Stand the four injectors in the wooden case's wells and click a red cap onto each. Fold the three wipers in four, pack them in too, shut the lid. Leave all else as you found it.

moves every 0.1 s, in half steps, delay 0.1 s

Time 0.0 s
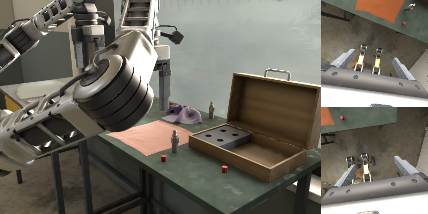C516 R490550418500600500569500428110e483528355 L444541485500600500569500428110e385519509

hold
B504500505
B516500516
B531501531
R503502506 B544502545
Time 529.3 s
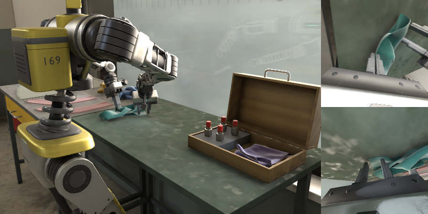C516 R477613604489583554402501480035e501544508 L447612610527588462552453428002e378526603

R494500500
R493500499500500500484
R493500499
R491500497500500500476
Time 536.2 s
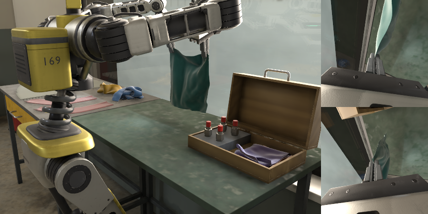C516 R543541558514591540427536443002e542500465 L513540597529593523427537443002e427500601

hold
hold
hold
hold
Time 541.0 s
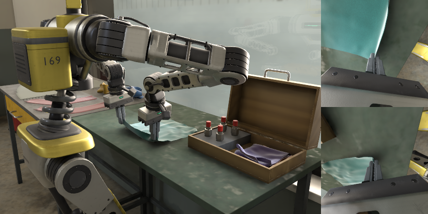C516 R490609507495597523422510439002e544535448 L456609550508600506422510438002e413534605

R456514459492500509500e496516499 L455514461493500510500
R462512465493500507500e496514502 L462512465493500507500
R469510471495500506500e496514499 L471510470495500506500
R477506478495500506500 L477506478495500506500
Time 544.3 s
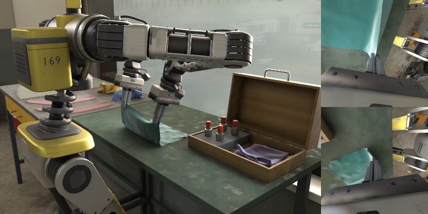C516 R495592511466594499424472441002e546523449 L462590555477596482425471441002e417523606

R522492518497500503500 L522494518497500503500
R520502516 L521504519
R520512516499500501500 L519512518499500501500
R519518518497500503500 L519520518497500503500
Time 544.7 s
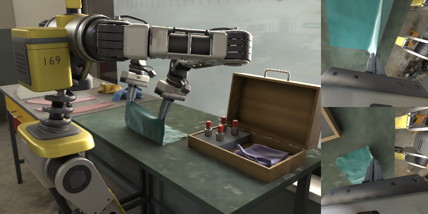C516 R499591515464593498425470441002e545524451 L466590559476595481425469441002e419523605

R519522518 L522524518
R519524518500500503500 L521524519499500501500
R519524518500500503500 L519524518499500501500
R519522518499500501500 L519524518500500503500
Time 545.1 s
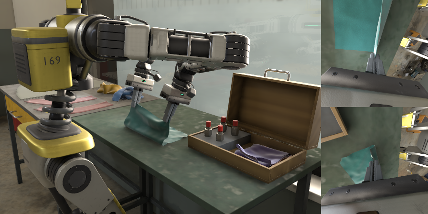C516 R504597519462592497426467442002e545527454 L471596563474594479426466442002e422526604

R520522516499500501500 L522524518500500503500e520506494
R520524516497500503500 L520524516499500501500e520504494
R520524516 L520524516499500501500
R519522518499500501500 L521524519497500503500
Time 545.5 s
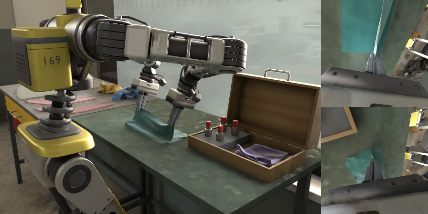C516 R508601522460592495426465442002e544530458 L475601566472594478427465442002e427528603

R519522518499500501500 L521524519
R520524516499500501500 L519524518499500501500
R519524518499500501500 L520524516499500501500
R519522518 L522522518
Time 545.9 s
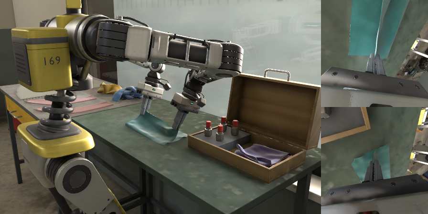C516 R513606526459591494427463442002e542533462 L480606570471593477427463443002e431531600

R519520518 L521522519
R519518515 L519520518
R515516514 L516516515
R512512511 L512510511
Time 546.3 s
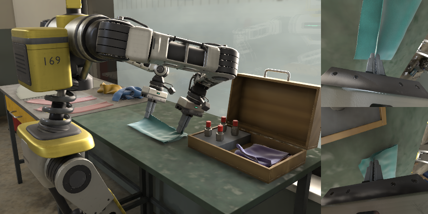C516 R517611529459591494427463443002e541536466 L484611574470593476427462443002e434534598

R507506507 L507508507
R504502504 L504504504
hold
hold
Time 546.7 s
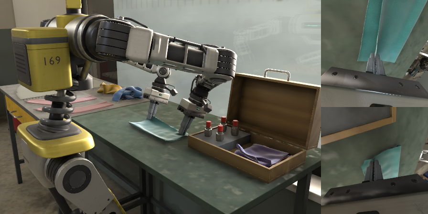C516 R518612531459591494427463442002e540536467 L486612575471593477427462443002e435534597

hold
R506500503 L505500507
R509500505500500500515 L510502512500500500507
R506500505500500497507 L509502508503500497500
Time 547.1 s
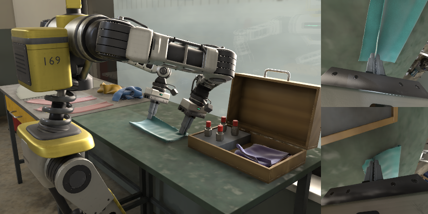C516 R519612531459591494427463443017e540536467 L487612577471593477427463443007e436534597

R501500501503500491500 L503502503507500493511
R500496500506498481506 L500498503511500485500
R501496501510498474500 L501498501516500480500
R507500507510498471500 L507500507519500477500e475480515
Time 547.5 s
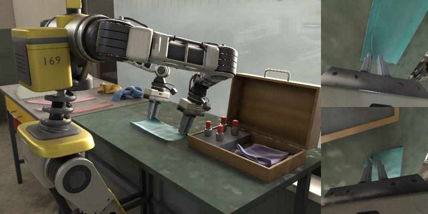C516 R519612532471596498423475441018e541533466 L487612577480597484424475440018e432533599

R513502512509498470500 L515502511519500477500
R516502515509498470500 L519502515519500477500
R519502515510498471500e502478507 L517502513518502478500
R517500513508498483500e500484508 L517500513511500485500
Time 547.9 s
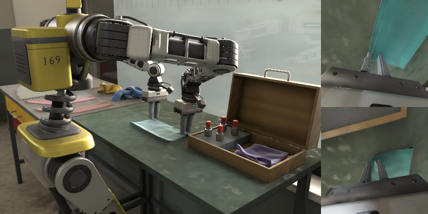C516 R523612535493600504421497438018e542529468 L491612580498600498421497439018e429530601

R517496513 L517498513
R516490512 L516488512
R513480509499500499504 L513478509500502500505
R506474505497500497500 L507474507
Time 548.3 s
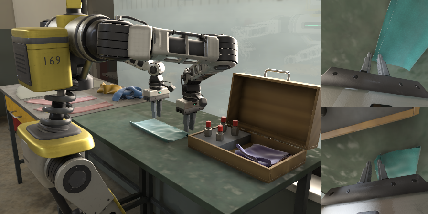C516 R526610537496600505421500438022e541527469 L494610583500600500421500439023e429529601

R503474503494500497508 L502472504500500500508
R501470501493500496500 L500466503500502500500
R499464499493498493503 L499462501500506500500
R490468496493492493500 L494468500500514500500
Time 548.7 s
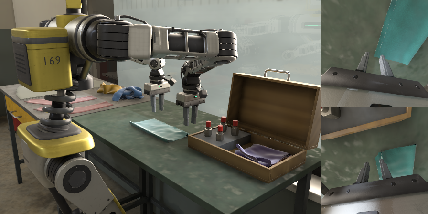C516 R526603537499600501422500438033e541523471 L494603583500600500420500440031e428526602

R481474496494484495500 L492478500500520500504
R476478497496480496500 L489484500500524500500
R474480498497480494504 L489486500500526500500
R474482498497482494500 L490486499500526500500e494486503
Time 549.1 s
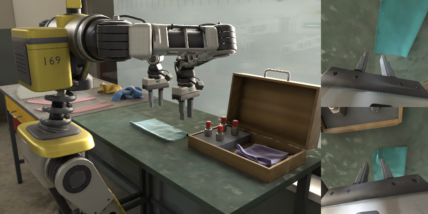C516 R521597537504600497432501427037e541519473 L492598583500600500410500457035e425524603

R473482497496482496503 L490486499500524500505
R473482497496480496500 L489484500500524500500
R473482497496480496500 L489484500500524500500
R473480497496480496500 L489484500500524500500
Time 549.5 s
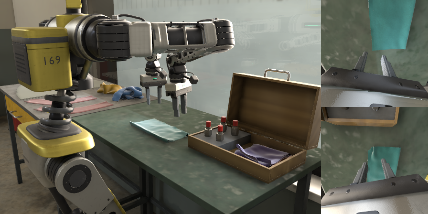C516 R516594536508600495442500418040e539516476 L490595583501600500404501473040e423521604

R474480498496480496503 L490486499500524503503
R479484497496484496500 L492488500500522503500
R481488496497486497500 L493490499500518500500
R487490499499490499500 L494492500500514500500
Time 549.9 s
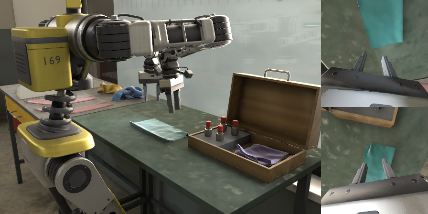C516 R511590536512599494454500411043e538514479 L488592583500600500401500490043e421520605

R492492500499494499500 L496494502500510500500
R494496500499496499500
R497500500500498500504 L499498499500500500504
L500500500
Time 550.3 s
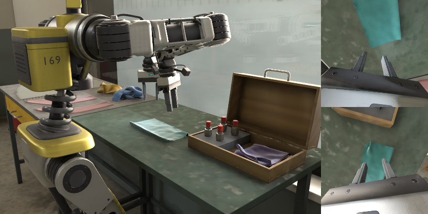C516 R510589536512599493456500410047e538513480 L487592583500600500400500493047e421519605

R500500500500500500497 L500500500500500500497
R500500500
hold
hold
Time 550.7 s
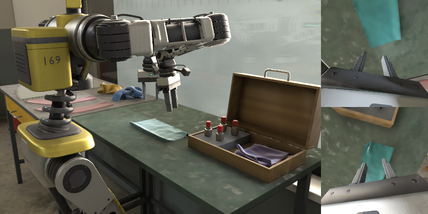C516 R510589536512599493456500410044e538513480 L487592583500600500400500493044e421519605

hold
R494502503501496499500 L500502500499504499500
R488504508500490497500 L500504500497510500500
R481504512500482494500 L501506499496516502500
R479504516498476493500 L501506499493520502500
R474506519500472492500 L500506497490524502500
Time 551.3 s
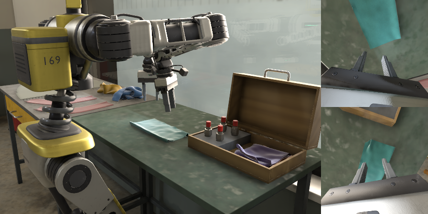C516 R506590538517598495468501405044e535513484 L487593583499600497400499504044e421520605

R470508521500472492503 L500508497490528502500
R468508522500470492500 L500508497493528502500
R468506522500470492496 L500508497493528502503e507500498
R468506522501470490500 L500508497490528502500
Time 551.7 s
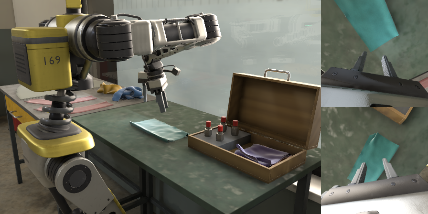C516 R500591542523597499487502401047e530513492 L487594582497600491403499523044e422522605

R468506522500468489497 L500508500490528502496
R467506524498468490500 L499508499492528500500
R467508524500470492500 L500508497493526502500
R466510525500470492500 L500508497492526503500
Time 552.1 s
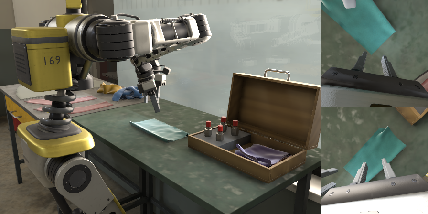C516 R492593548531595505514501401042e523513499 L487596582492599485411500545043e423523604

R463510528500470492500 L500508497490528502500
R459512533501470490500 L499508499492528500500
R455516534503468491500 L499508499493528502503
R455518537501468493500 L500508497492528503500
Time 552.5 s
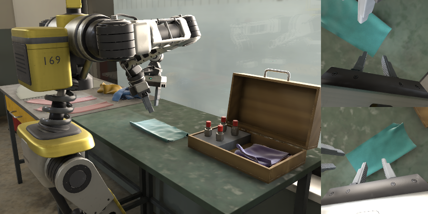C516 R485595554535593512534499406042e515515506 L487598582488598481421502561043e425525603

R455516537500470492500e461532524 L500508500490528502497e510506495
R452516537500470492500e467552518 L499510499492526500500e513504495
R455520537501470493500e468558514 L497516497493524502500e517506494
R467528532503478494500e475554507 L495528493496516502500
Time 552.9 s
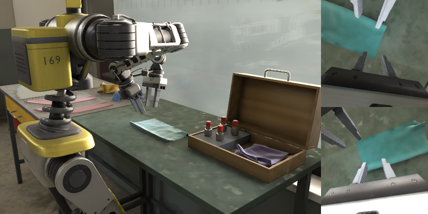C516 R475599562537591520555496416042e507524511 L487600581482596478435505576041e428527602

R478536523503488497500e480554501 L494538492
R489536515e483554498 L494538492
R496530510e490544493 L495528493500500500500
R499518504e496524496 L497516494
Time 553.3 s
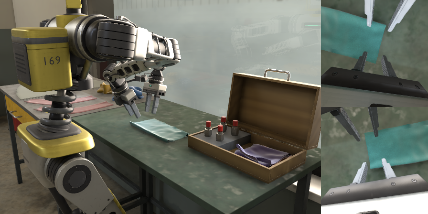C516 R471607567537590524561496421042e503535511 L486607580481596478439506579041e429530601

R500506500500500500500e499508499
hold
hold
R500500500
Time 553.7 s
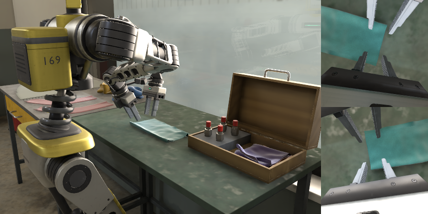C516 R470608567537590524561496421042e503536510 L485608579481596478439506579041e429530601

hold
R500500500 L500502500
R500510500 L500510500
R500518500 L501518499
R499522501 L501522499
R500522500e497520494 L501522499
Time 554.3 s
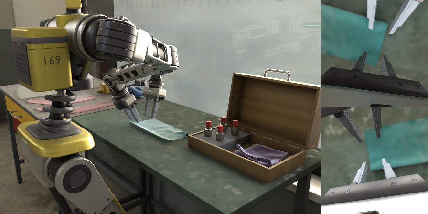C516 R470611568537590524561496421042e502538510 L486612579480595478439506579041e430532600

R500514500e501518493 L501514499
hold
hold
hold
L500502500
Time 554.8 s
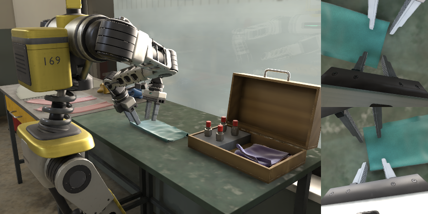C516 R470613568537590524561496421042e502540510 L486614579480596478439506579041e430533600

R501504501 L500504500
R501506501 L499504499
R501506501500500500493 L499504499500500500494
R503504500 L500504497
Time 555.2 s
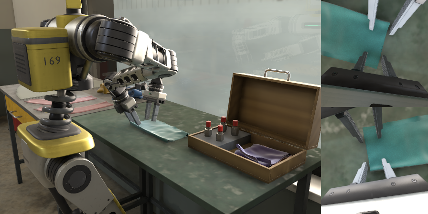C516 R471614568537590524561496421037e501541510 L486614579481596478439506579035e430534600

R504502496500500500490 L503502497500500500492
R505502494 L503504494
R507504495500500500495 L503504494500500500494
R507504495 L504506493
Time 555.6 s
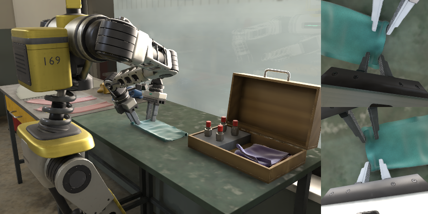C516 R472614567537590524561496421022e502541509 L486614578481596478439506579021e431534600

R507504495500500500494 L503506494500500500494
R507506495 L503506494
R505506494500500500494 L503508494499500501495
R507506493 L504508493
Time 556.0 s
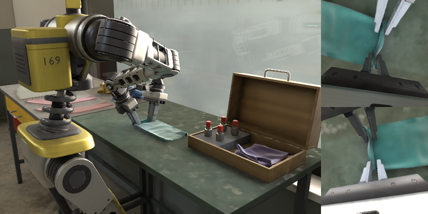C516 R472614566537589524561496421011e504540509 L487614576481596477438506579011e432534599

R507506493 L503508494
R505506494499502501500 L501506496
R504506498499502501494 L500506497500500500495
R504506498499500501494 L503506497500500500495
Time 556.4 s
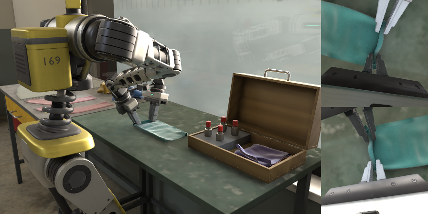C516 R473614565537590524561496421005e505540508 L488614575481595477439507579006e432534599

R505506494 L503506497
L501506496
hold
R503506497500500500490 L499506499501500501490
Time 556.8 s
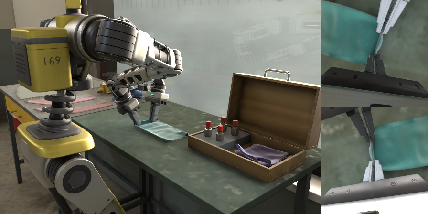C516 R474614565537590524561496421005e505540508 L488614575481595477438507579006e433535599

L500506500
hold
hold
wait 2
R503502497497502500500 L501502499499500499500
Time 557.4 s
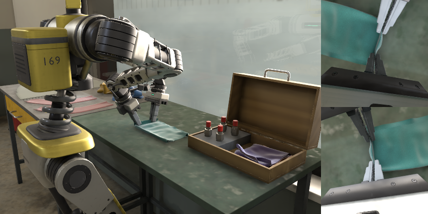C516 R474614564537590525561496421004e506540508 L488614575481596478438506579005e433535598

R505494494496500499500 L503496494
R508486491497500497500 L505486491497500497500
R509478487497500497500 L510476490497500497500
R512472484497500497500 L511474485497500497500
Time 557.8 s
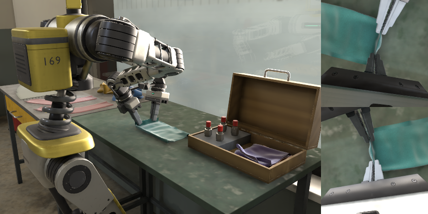C516 R475611562538590522561494421004e507538507 L490611573482595476439508578005e433534599

R516472482497500497500 L515474481497500497500
R516474480 L516474480
R516474480497500497500 L516474480497500500500
R516474480 L516474480496500499500
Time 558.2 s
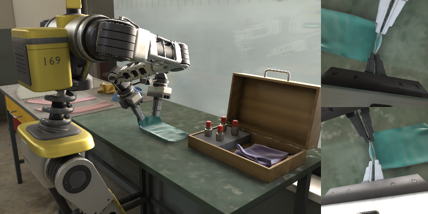C516 R479605558540589521561491421004e512534506 L493606569483595474439511578005e435532598

R518474478496500499500 L516476480
R518476478 L515476478499500499500
R518476478499500499500 L516476477499500499500
R516478477 L518478478499498499500
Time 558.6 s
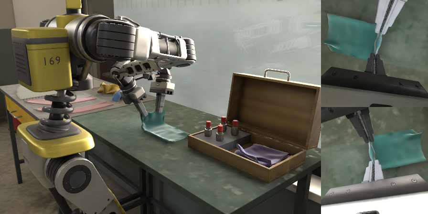C516 R482599553540589519561489422004e517530503 L496600564485595472439513578004e437530597

R519478477499498499500 L518480478e517484494
R519480477 L516480477499500499500
R519480477 L517480475
R517484475499500499500 L517484475
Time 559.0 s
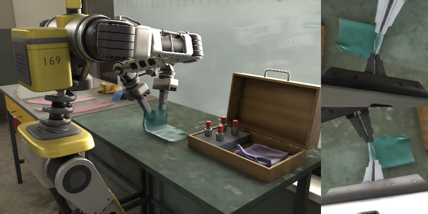C516 R487594547541589519562488423004e522527499 L500595558486595471438514578004e441528596

R517490475 L518490478499498499500
R519500477 L518500478
R519508477 L518508478
R516516477499500499500 L516516477
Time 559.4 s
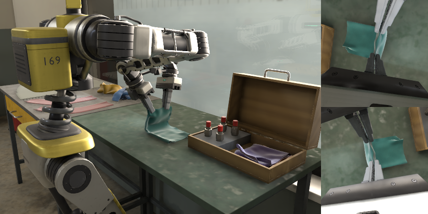C516 R491595542541589519562488423004e526525495 L504596553486595471438515577004e445528593

R516522477 L518520478
R516524477 L518522478
R519524477e515516478 L518522478499498499500
R519522477497498500500 L516522477
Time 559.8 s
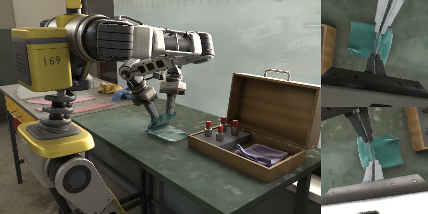C516 R494599537542589518562487423004e529528491 L508600549487594470438515577004e449532589

R517522475 L516520477
R519520474 L517520475
R519520474 L519520477499500499500
R520520475 L519520477
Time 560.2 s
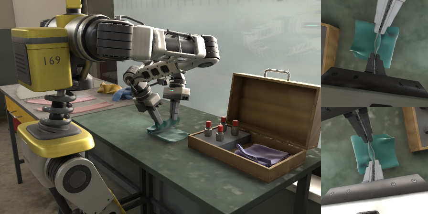C516 R498604532542589518563486423004e532529487 L511604544487594469437516576004e453535585

R519520477 L519518477
R517520475499498499500 L517518475500498500500
R517520475 L517518475e520506475
R515518478 L516518480e518504478
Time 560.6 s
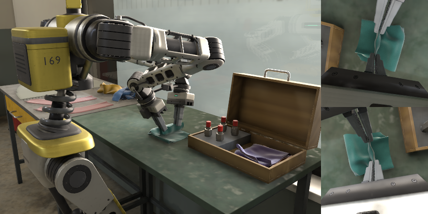C516 R502608526542589518563485424004e535530482 L515608538487594469437516576004e457537579

R513514483 L513514483
R509510487 L509510487
R508506491 L507506493
R504504496 L504504496
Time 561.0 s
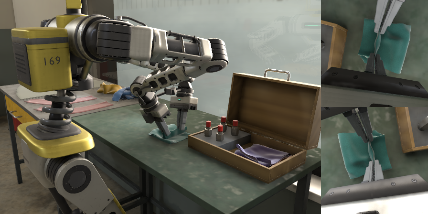C516 R504610523542589518563485424004e537531479 L517611535487594469437516576004e459538576

R501502499
hold
hold
R500494500500500500514 L499496501500500500515
R500490500 L500492500500500500513
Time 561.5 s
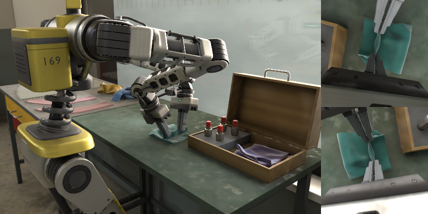C516 R504610523542589518563485424017e537531479 L518610535487594469437516576019e459538576

R500490500 L500492500
R501494499 L501496499
R507498493 L505500494
R511502488 L511502488
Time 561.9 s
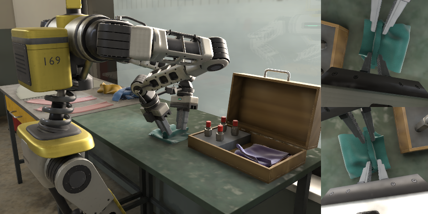C516 R505609522542589518563485424018e537530478 L518610534487594469437516576017e460538576

R514504485 L512502484
R514504485 L513502483
R514500485 L514500485
R512496487 L514498485
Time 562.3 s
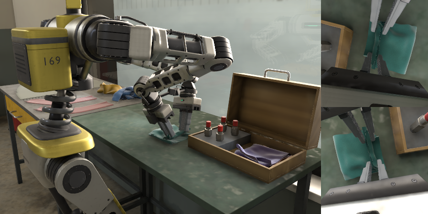C516 R508609519542589518563485424018e539529474 L521610531487594469437516576017e462539572

R511488488 L512488487
R511482488 L510478490500500500506
R505482491 L506472497
R503486497500500500505 L501472501
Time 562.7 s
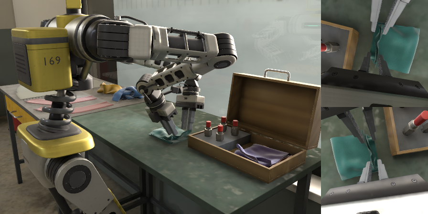C516 R510606517542589518563485424018e541526471 L523606529487594469437516576023e464537570

R500486500 L498464511
R499482499 L494456519501496499504e490468529
R499478499 L483458530506488500500
R499478501 L473466543510482501503
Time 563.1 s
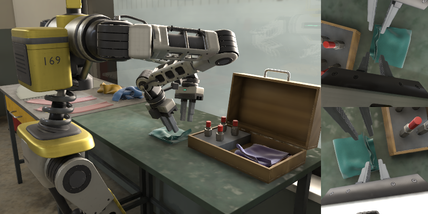C516 R510602517542589518563485424023e541524470 L521597533489595471434515573027e462531576

R499480501 L468472552513480501500
R500482500500500500503 L465474555513478501503
R501486501500500503500 L465474555513478501500
R500490503499500507500 L465474555513478501503e463464540
